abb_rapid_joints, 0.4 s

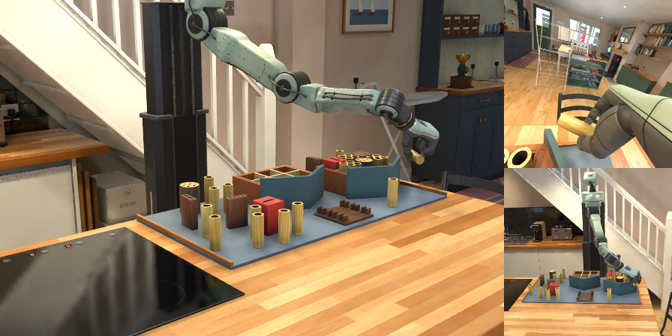R joints -8 56 36 47 -78 -48, 769 279 1055, -24 30 -92, 53 84 14, 12, tips 20 35 149, 21 77 150, 8 54 76, -13 52 67. Torso joints 749. Base. Camera 1713 -1405 1494, -69 68 -25, 71 71 0
MoveAbsJ [-8.1,55.9,36.3,47.4,-77.9,-47.9], vmax, fine, tool0;
g_MoveTo 12.1;
Set_thumb [19.8,34.5,148.8];
Set_index [20.5,77.1,150.1];
Set_middle [8.5,54.3,75.9];
Set_ring [-13.5,51.5,67.4];
Set_torso [748.8];
Set_base [0.0,0.0,0.0];

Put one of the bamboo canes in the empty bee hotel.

MoveAbsJ [-8.0,56.2,35.0,47.5,-77.3,-48.7], vmax, fine, tool0;
g_MoveTo 0.0;
Set_thumb [20.3,42.2,147.2];
Set_index [21.6,69.1,148.2];
Set_middle [8.4,53.5,76.5];
Set_ring [-13.4,50.7,68.0];
Set_torso [788.8];
Set_base [0.1,0.0,0.0];
